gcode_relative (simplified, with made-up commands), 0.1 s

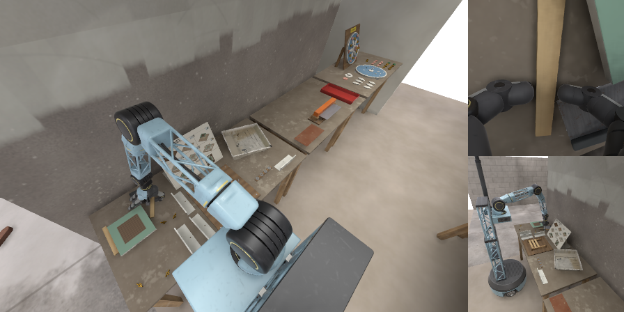R 737 182 7, 7 12 -99, 46 88 14, 26, tips 0 -26 157, 30 125 157, 0 23 160, -30 123 159. Base. Head -43 50. Camera -3 151 1081, 47 -44 -77, -68 -73 0

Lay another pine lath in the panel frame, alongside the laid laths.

G91 G1 X0.1 Y-0.2 Z0.7 A0.0 B0.0 C0.0 S22.5
M100 (thumb) 0.0 3.2 -0.3
M100 (middle) 0.0 -2.7 -0.1
